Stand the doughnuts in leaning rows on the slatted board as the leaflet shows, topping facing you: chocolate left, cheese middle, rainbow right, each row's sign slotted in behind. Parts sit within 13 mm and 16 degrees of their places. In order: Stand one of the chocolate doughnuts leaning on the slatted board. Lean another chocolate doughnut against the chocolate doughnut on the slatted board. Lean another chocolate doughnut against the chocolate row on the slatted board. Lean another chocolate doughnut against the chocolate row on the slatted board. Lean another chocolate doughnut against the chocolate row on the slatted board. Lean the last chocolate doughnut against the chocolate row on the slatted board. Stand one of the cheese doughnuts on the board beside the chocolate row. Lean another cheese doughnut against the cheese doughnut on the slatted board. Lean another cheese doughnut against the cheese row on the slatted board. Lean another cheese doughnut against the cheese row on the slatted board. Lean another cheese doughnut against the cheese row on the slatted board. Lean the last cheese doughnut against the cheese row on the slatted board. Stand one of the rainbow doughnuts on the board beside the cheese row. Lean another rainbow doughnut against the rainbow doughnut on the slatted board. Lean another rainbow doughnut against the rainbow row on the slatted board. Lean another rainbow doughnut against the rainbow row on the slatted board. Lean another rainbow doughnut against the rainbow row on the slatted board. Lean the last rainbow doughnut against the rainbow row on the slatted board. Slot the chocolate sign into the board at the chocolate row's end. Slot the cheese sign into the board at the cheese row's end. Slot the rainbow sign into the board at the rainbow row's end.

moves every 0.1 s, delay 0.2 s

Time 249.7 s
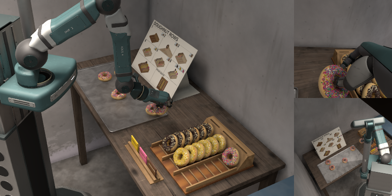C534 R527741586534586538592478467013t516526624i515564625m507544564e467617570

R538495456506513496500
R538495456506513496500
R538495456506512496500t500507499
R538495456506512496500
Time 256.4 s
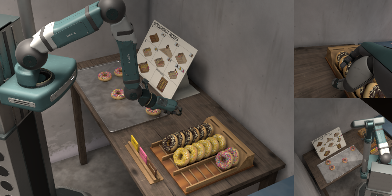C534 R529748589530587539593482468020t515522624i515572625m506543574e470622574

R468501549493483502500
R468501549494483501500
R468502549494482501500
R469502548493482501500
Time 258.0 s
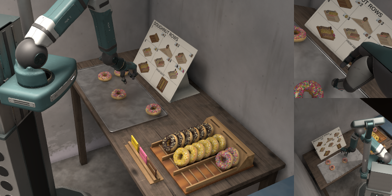C534 R475752666501599513570490571020t515522624i515572625m506543574e442618617

R465502548495482497500
R465501547495483497500
R465502547495483497500
R466502546495484497500
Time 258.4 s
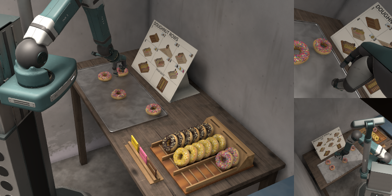C534 R464753683502600506552494585020t515522624i515572625m506543574e433621626

R468501543496485497500
R473501535497488498500
R479501527498491498500
R487500515499495499500
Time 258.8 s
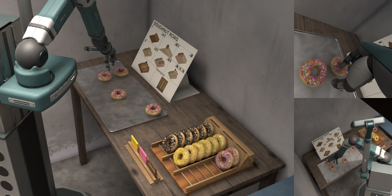C534 R450754702506600499530499595020t515522624i515572625m506543574e425625632

hold
hold
R500500500
R500502500
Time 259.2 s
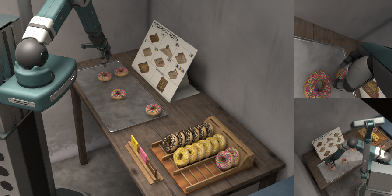C534 R447754706507600498525500597020t515522624i515572625m506543574e423627634

R499511500
R499521499
R499530499
R499534499
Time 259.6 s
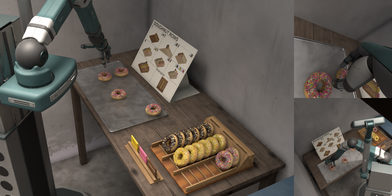C534 R447757706507600498525500597020t515522624i515572625m506543574e423630635

R499530500
R499522500
R500511500
R500504499
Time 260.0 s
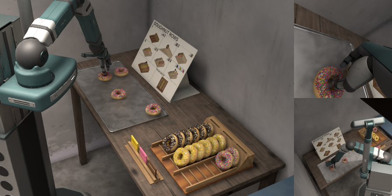C534 R446770706507600498525500597020t515522624i515572625m506543574e424640638

hold
hold
hold
hold
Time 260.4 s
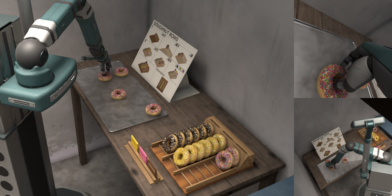C534 R446771706507600498525500597020t515522624i515572625m506543574e425641639

R499499500
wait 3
Rt500504500i500495500
hold
Ri500495500
Rt500503500i500495500
Rt500501500i500498499
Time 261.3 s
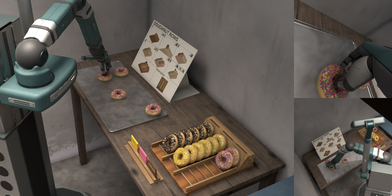C534 R446771706507600498525500597015t515525624i515567626m506543574e424641639

Rt501504499i501495498m500500499
R500493499t501505499i501494498m500500497
R501480498500501500500t501506499
R506468492501503501500t500506499m500500497
R513462482502506502500m500500497
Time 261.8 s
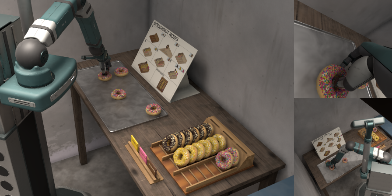C534 R446766706507600499526500597014t515526624i516566625m506543571e424638638

R521466470503510502500m500500497
R528477460504514503500m500500497
R533487454504516504500
R534492451505517504500m500500497
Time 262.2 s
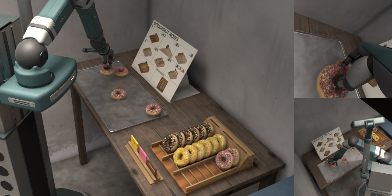C534 R454754695504600502539496592014t515526624i516566625m506544568e428624630

R535494451505518503500
R535495451505518503500
R535495451505518503500
R535495451506519502500
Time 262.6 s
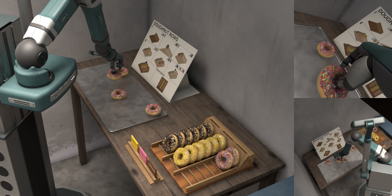C534 R469751673500599511563492577013t515526624i516565625m506544565e436618621

R535495451506519502500
R534495451506519502500
R534495451506519502500
R533495451506519501500
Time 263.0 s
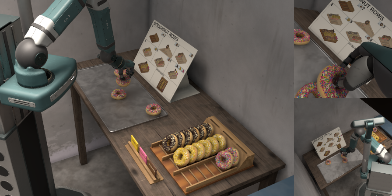C534 R481749656500598519580489559013t515526624i516565625m506544565e445616612

R533495452506518501500
R533495452506518501500
R533495452506519500500
R532495452506518500500
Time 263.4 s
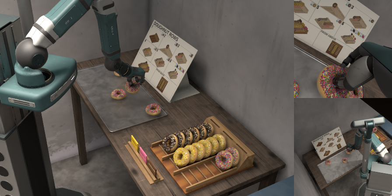C534 R495747635505596528594486531013t515526624i516565625m506544565e453614601

R532496452506518500500
R533495451507519500500
R533495450507519499500
R533495450507518499500
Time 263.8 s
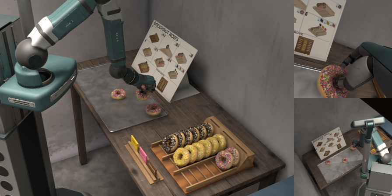C534 R509745617514593535599484503013t515526624i516565625m506544565e460614590

R533495450507518499500
R533495450507518498500
R533495449507517498500
R532495449507517498500
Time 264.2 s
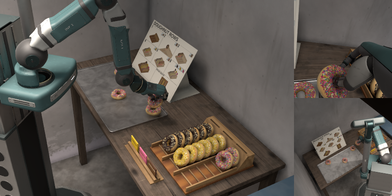C534 R521743600523589539597484480013t515526624i516565625m506544565e465615578

R532495449507516497500
R532495450506516497500
R532495450507515497500
R532495450507515497500
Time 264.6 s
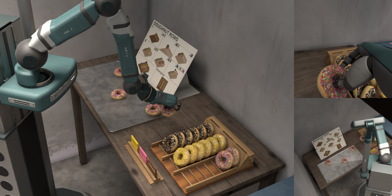C534 R536740578537583541587484453013t515527624i516565625m506544565e468617567

R531495450507514496500
R531495450506514496500
R531495450506513496500
R531495450507513496500
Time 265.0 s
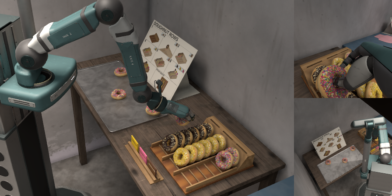C534 R548738560548578540577485437013t515527624i516565625m506544565e470620557

R532496451507512495500
R531500452506512495500
R529507453506511495500
R526517457505510496500
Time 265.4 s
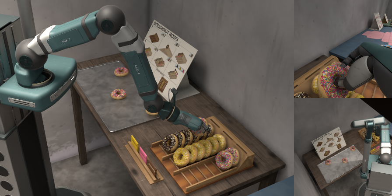C534 R564737539561570538562488422013t515527624i516565625m506544565e472627548

R523527463504508496500
R519535470503506497500
R513535477503505498500
R508530485502503498500
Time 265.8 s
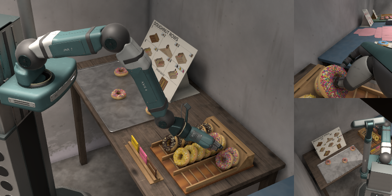C534 R572746526567565536554491416013t515527624i516565625m506544565e476642541

R504520491501502498500t502506499i500496500m500501499
R501510495
hold
Ri500494499
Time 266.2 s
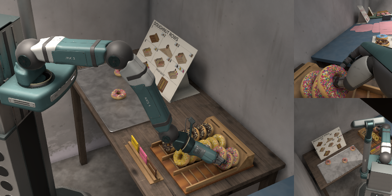C534 R575755522570563535551492414013t516527624i515566625m506544564e478652539

Rt500505499m500500501
R500503500t499503499i500496499m500500502
R500508500i501496499m500500503
R500513500
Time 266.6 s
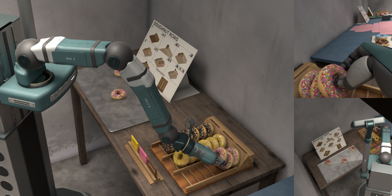C534 R575756521570563535551491414013t515527624i515565626m506544565e478653539

R499515500m500500502
R499514499
R498513499
R499509499
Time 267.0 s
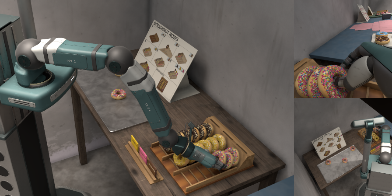C534 R575762521570563535551491414013t515527624i515565625m506544567e478658538

R499505499
hold
hold
hold
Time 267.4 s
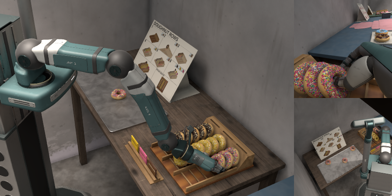C534 R575764521570563535550491414013t515527624i515565625m506544567e479660538

hold
hold
R500500500
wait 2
Rt500502500i500498500
R500500500t499500500i500499500
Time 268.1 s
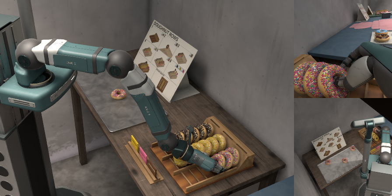C534 R575764521570563535550491414013t515527624i515565625m506544567e479660538

Rt500498500i500502500
Rt500496500i500504500
hold
R500500500t500498500i500504500m500500501
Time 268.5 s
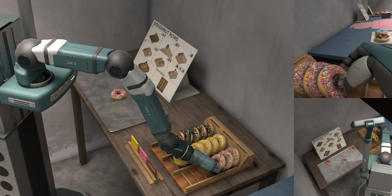C534 R575764521570563535550491414015t515526624i515567626m506544567e479660538

Rm500500502
Rm500499503
R496497498500500500500m500499504
R488491495500501500500m500500504
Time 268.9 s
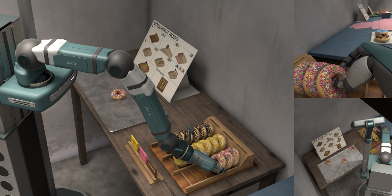C534 R575764521570563535550491414019t515523624i515571626m506544569e479660538

R482480496499501501500t501499501m500500502
R479469503498499502500m500500502
R478464515497497503500t500499500
R477466528495494504500
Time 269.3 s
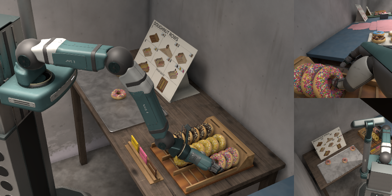C534 R569759520569564533550491414020t515522624i515572626m507543573e477650537

R475474538494491505500
R473485544493489505500
R471494547492488506500
R471499549492487506500
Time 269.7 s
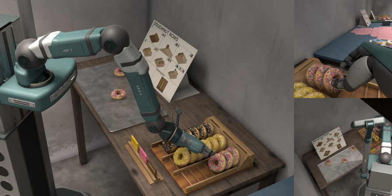C534 R559746531563570535558488420020t515522624i515572626m507543574e474633543

R470501550492486506500
R470502550492486505500
R470502549492485505500
R471503549492485504500
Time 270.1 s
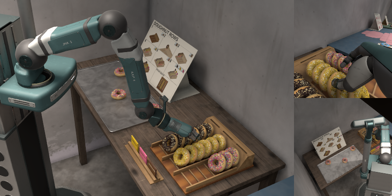C534 R546746550550579536573484433021t515522624i515572626m507543574e473626552

R470503550491484504500
R470503550491483504500
R470502549492483504500
R470502549492483504500
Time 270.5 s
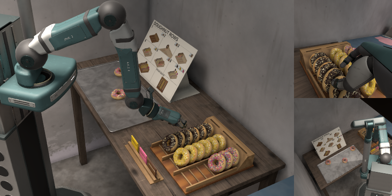C534 R531748571536587535588481456021t515522624i515572626m507543574e471622562

R471502547492483503500
R472502546492483503500
R472503546492483502500
R472502545493482502500
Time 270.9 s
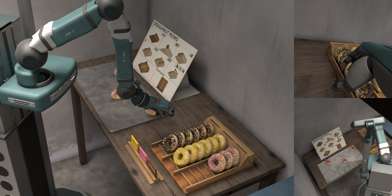C534 R519749589524592531596481481021t515522624i515572626m507543574e468619574

R473502544493482502500
R473502543493482501500
R473502543493482501500
R473502542493482501500
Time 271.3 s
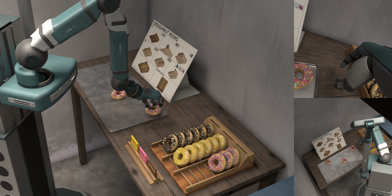C534 R509750604516595526598482504021t515522624i515572626m507543574e464618585

R473502542493482501500
R473502542494482500500
R473502541494482500500
R474502540494482500500
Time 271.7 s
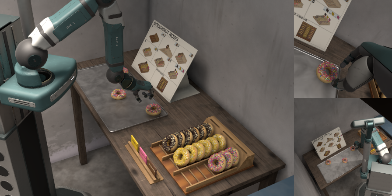C534 R496751623509598518593485534021t515522624i515572626m507543574e459616596

R473502540494482499500
R473502540494482499500
R473502541494482499500
R472502541494482499500
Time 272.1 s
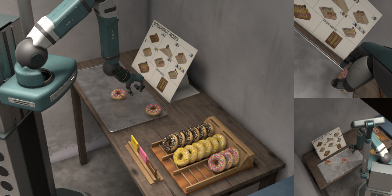C534 R487752636507599512583488555021t515522624i515572626m507543574e452616605

R473502539494483499500
R473502538495483498500
R476501535496485498500
R480501528496488499500
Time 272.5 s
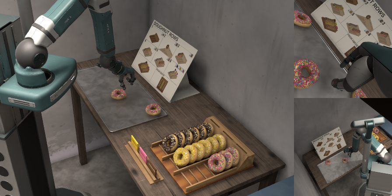C534 R477753652507600504566492575021t515522624i515572626m507543574e444616614

R486501519497492499500
R492500509
hold
hold
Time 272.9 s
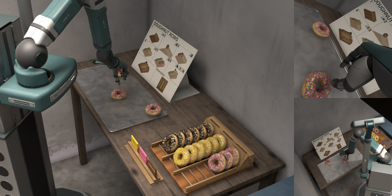C534 R470753662509600500553495584021t515522624i515572626m507543574e440617618

hold
hold
R500511500
R500523500
R500532499
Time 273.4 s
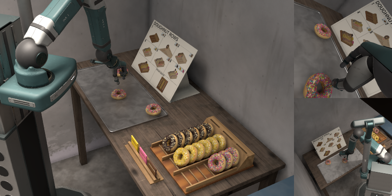C534 R469754662509600501553495584021t515522624i515572626m507543574e440618619

R500534500
R500530499
R500522499
R500511500
